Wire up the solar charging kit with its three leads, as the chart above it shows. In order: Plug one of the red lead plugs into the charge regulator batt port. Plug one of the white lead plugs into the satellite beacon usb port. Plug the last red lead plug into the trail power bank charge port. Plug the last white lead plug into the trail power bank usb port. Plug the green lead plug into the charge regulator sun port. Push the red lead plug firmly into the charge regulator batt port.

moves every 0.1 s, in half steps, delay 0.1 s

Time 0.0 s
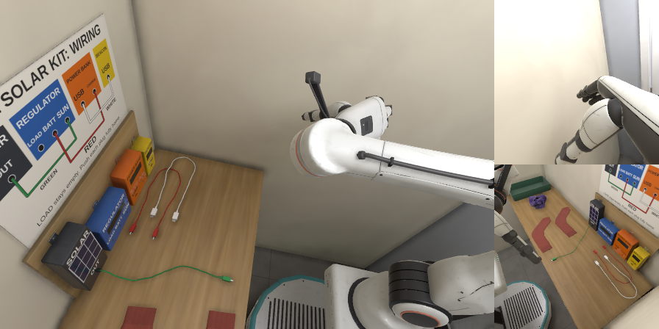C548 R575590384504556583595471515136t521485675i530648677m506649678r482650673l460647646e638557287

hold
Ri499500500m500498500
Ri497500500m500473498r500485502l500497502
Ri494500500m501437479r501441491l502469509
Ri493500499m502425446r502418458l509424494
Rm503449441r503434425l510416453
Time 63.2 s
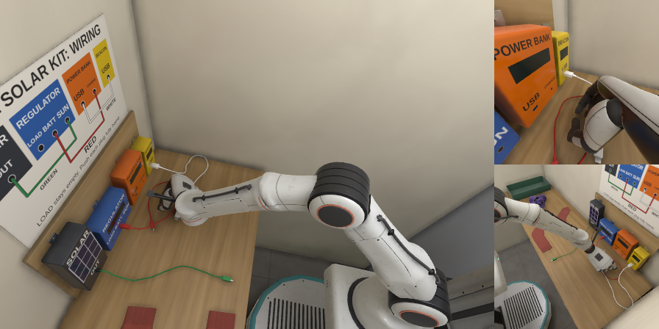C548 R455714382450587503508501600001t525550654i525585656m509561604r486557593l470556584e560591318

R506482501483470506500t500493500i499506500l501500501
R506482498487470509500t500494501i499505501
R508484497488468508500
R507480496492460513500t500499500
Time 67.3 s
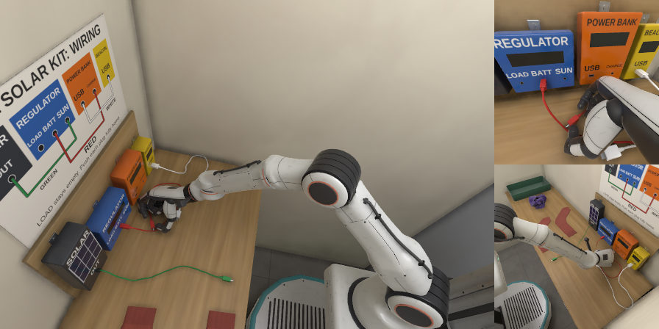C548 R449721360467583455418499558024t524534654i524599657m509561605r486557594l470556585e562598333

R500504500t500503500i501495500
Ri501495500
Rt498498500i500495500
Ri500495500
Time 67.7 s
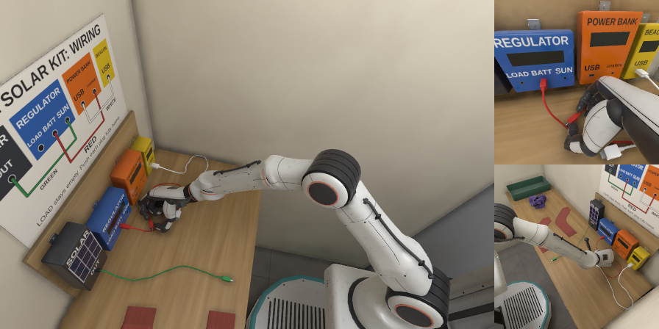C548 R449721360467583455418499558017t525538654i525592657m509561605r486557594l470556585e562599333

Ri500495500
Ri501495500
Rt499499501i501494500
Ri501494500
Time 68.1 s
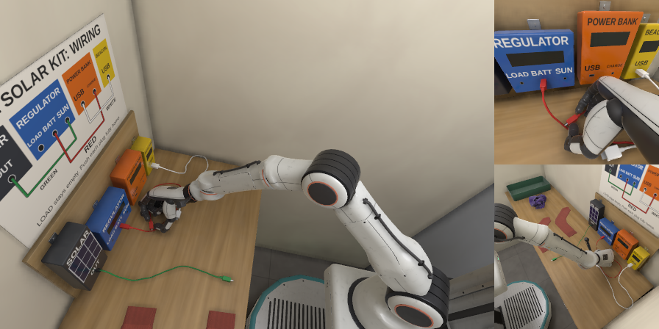C548 R449721360467583455418499558015t525537654i525586657m509561605r486557594l470556585e562599333

Ri501494500
Ri501494500
Ri500494499
Ri500494499
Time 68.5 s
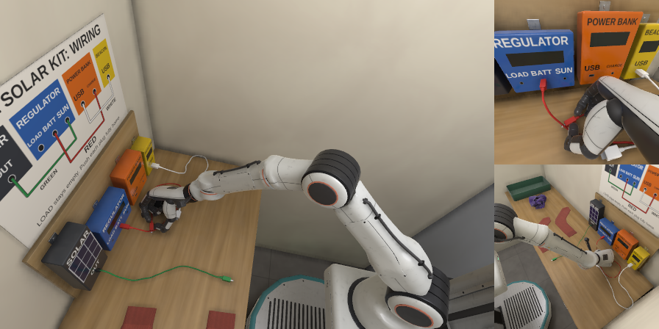C548 R449721360467583455418499558011t525537654i527578657m509561605r486557594l470556585e562599333

Ri500495499
Ri501495499
Rt499506500i500499499r500500499l500500499
Rt500509499i501497498m500501497r500501497l500500497
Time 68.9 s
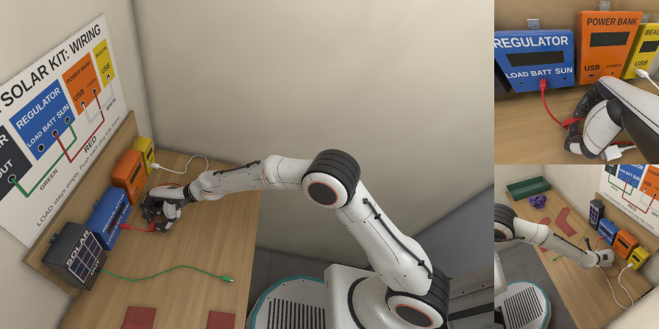C548 R449721360467583455418499558008t525537654i527572656m509561605r486557594l470556585e562599333

Rt500511498i501495497m500499495r500500496l501500496
Rt499509498m500500495r500500496l501501496
Rt499509498i501494497m500500495r500500496l501501496
Rm500500495r499500496l501501497
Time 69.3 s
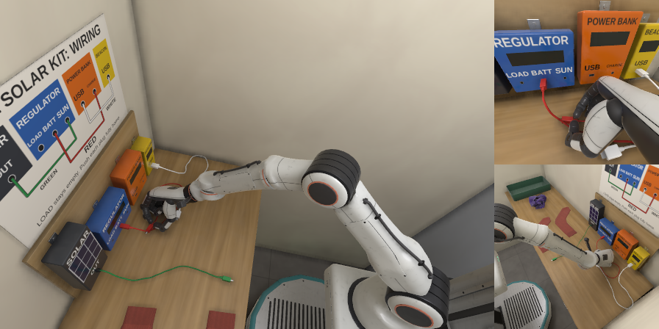C548 R449721360467583455418499558001t526543654i527570655m509561600r486557590l470556581e562599333

Rm500500496r499501496l500501497
Rt500509498m500500496r500501496l500500497
Rm500500496r500501496l500501497
Rm500500496r500501496l500501497
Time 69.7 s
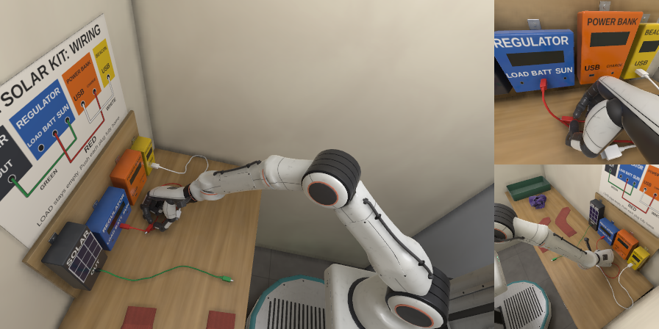C548 R449721360467583455418499558001t526544655i527570656m510562595r486558585l470558576e562599333

R503498501t500511496i502492495m500501497
R505490504501502502500t500512496i502491495m500502498r499502498l500501498
R507484507m500502498
R508480509501502502500t500511496i499492495r499502499
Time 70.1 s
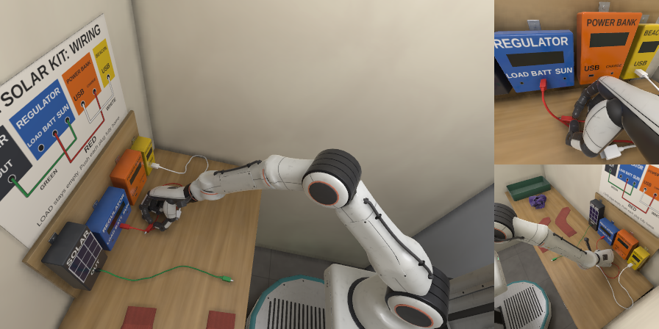C548 R449720360467583455419499558001t525544655i530571657m510563590r486559581l469559573e562598333

R510480512501502502500t500508497i497495496r500502499
R515476516499504503500i497495497
R516472521495508503500m500500501
R520472523491512504500l501500501
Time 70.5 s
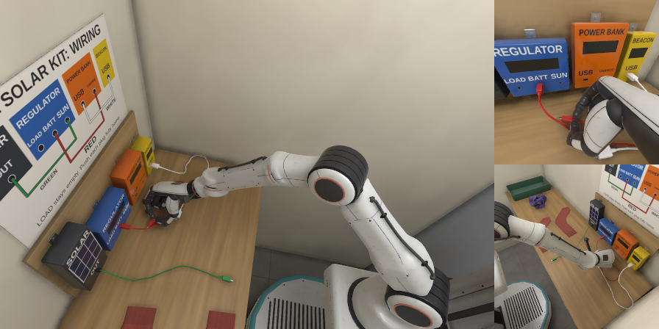C548 R451716363464583456420497560001t524545655i527571657m510564589r486561580l469559572e565595333

R520476523488518503500t501506498r500500501
R518474524487522502500
R520476523486526500500
R521474525487530499500t501507497i501494496r499500499
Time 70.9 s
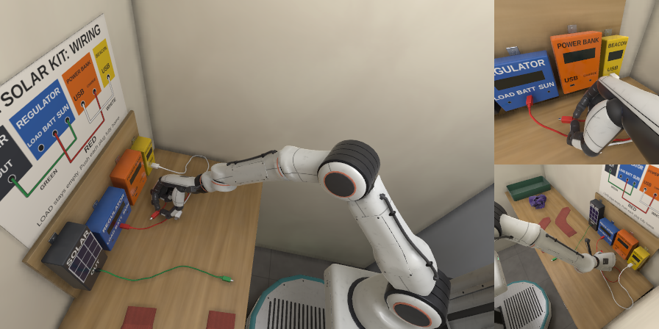C548 R454710369457578455429501570001t524546655i527571657m510564590r486561580l469559573e568591334

R521474525488532496500t501508496i501493495l500500499
R518472524490532492500t502509496i502492495
R514476522493534490500t502510496i502491494
R513478520497534488500t501511496i502490494m500500499
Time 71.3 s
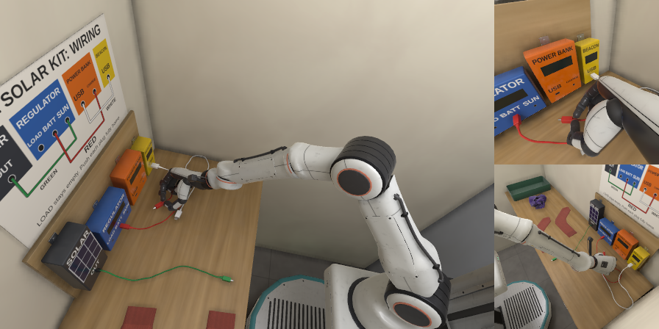C548 R458705375448575459448510585000t524546655i527571657m510564590r485561580l469559572e572585331

R515480519501532487500
R514482517504532488500
R513490513504530488500t502511495
R513490516508532490500
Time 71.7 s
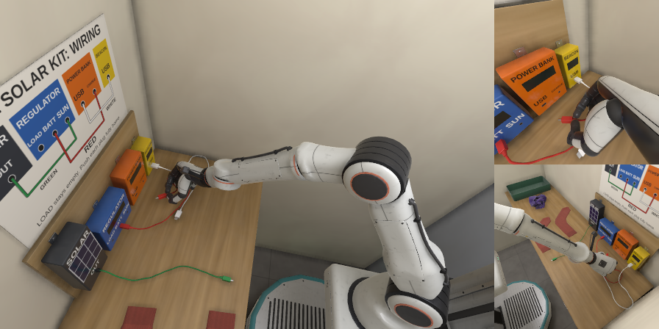C548 R461701380445579472472515595000t524546656i527571657m510564589r485561580l469559572e574580325

R511492517512534492500
R502490518515534493500
R492494513516528495500
R484502508517524496500
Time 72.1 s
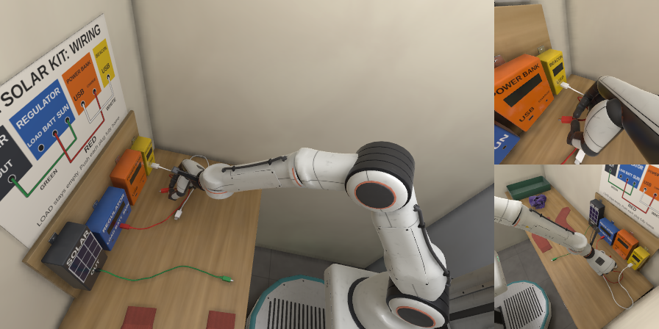C548 R463699385445583490497510599000t524546656i527571657m510564589r485561580l469559572e573579320

R478506507513520498500
R470506505513514501500
R469508504509508503500
R473508503
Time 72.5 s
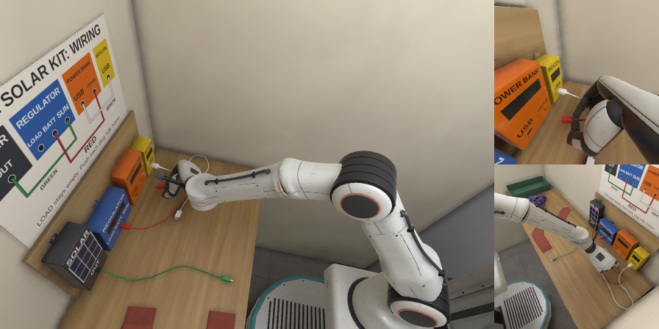C548 R458700388446584507512500599000t524546656i527571657m510564589r485561580l469559572e566584318

R482504502
hold
R499498498
hold
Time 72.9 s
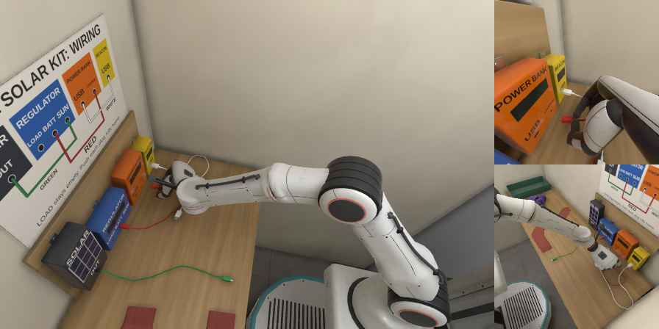C548 R453702389445583509513498599000t524546656i527571657m510564589r485561580l469559572e563587318

R502498499501500502500
hold
hold
R498496501501506502500
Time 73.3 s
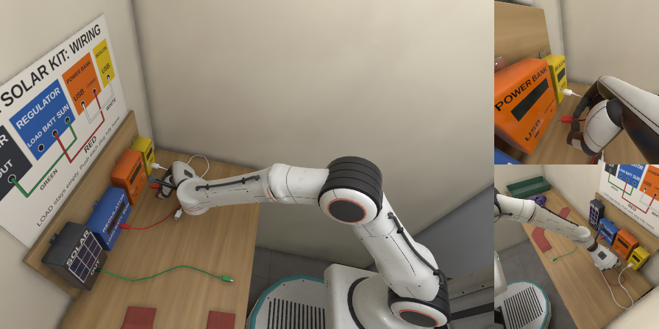C548 R453702389445583509513498599000t524546656i527571657m510564589r485561580l469559572e563587318

R494496502503512505500
R489498502503516508500t501510495i502491494
R488500503501518509500
R488496503501520509500
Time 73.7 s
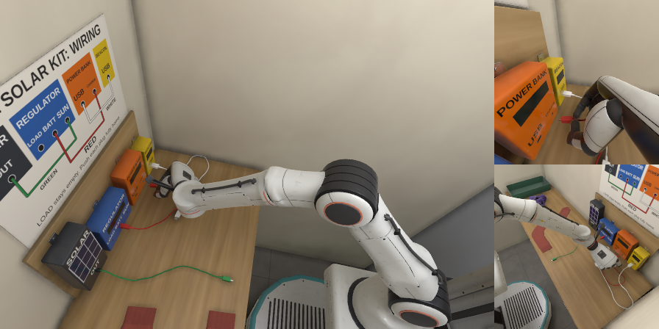C548 R452702390443581514521497598000t524546656i527571657m510564589r485561580l469559572e561589317

R491496504503518508500
R489498502503510505500t501509496
R491498501
R493498500
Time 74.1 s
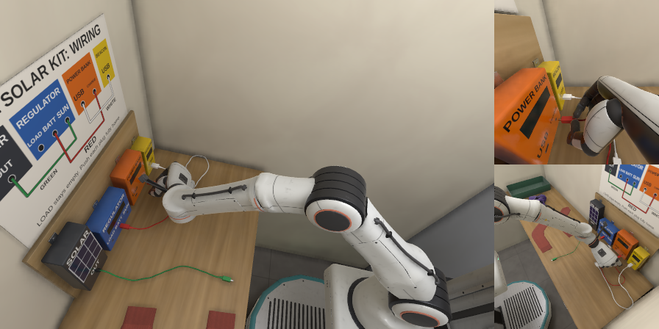C548 R449701391441577522533498595000t524546655i527572657m510564589r485561580l469559572e557593316

R494496502
R496498501
R496498501
hold
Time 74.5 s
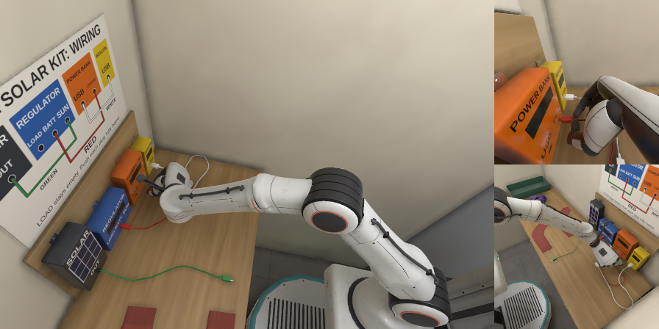C548 R447701391441577522533497595000t523546655i527572657m510564589r485561580l469559572e557594316

hold
hold
R496498498t502512495i502489493
R493498497i502488492
R492496498t502513494
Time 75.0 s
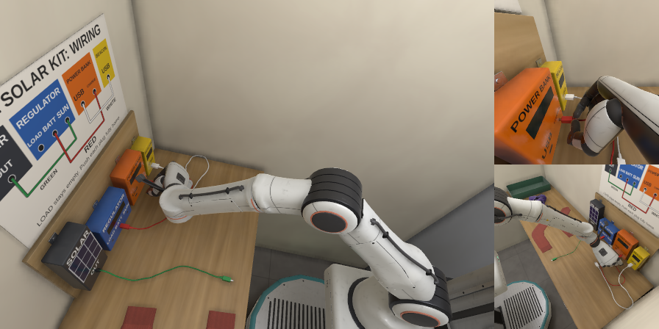C548 R447701391441577523533497594000t523546655i527572657m510564589r485561580l469559572e557594316

R489496498
R486496497
R484498498500500500500
R483498499t506514494
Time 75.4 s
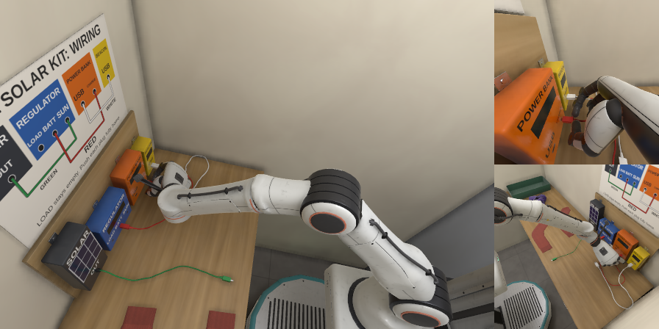C548 R446701391441577522533498594001t521546655i532571656m510564589r485561580l469559572e556595316

R484498501
R486496500
R486496500
Rt506513495
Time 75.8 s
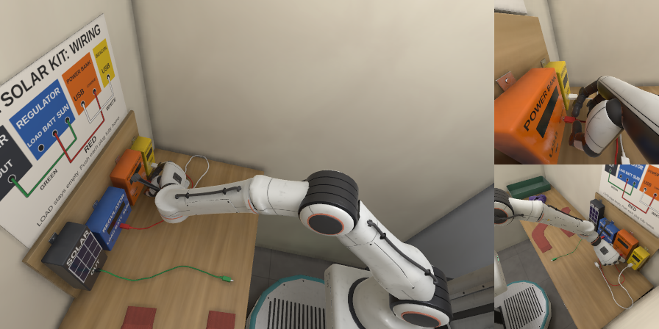C548 R445701391441577523533498594000t519546655i532571656m510564589r485561580l469559572e555596316

hold
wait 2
R487498502
R488500503
R488500503
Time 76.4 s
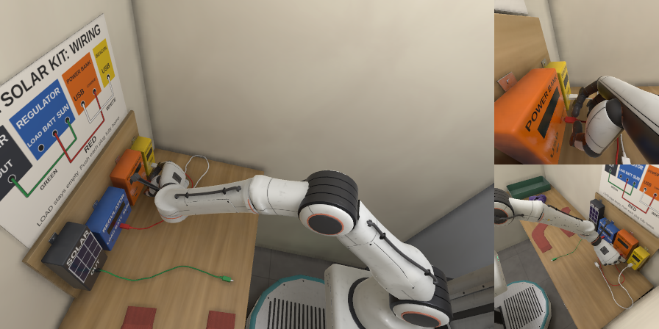C548 R444700391441577522533498594000t518546654i532571656m510564589r485561580l469559572e555596316

R486500504
R488500503
R488498503
R487498502
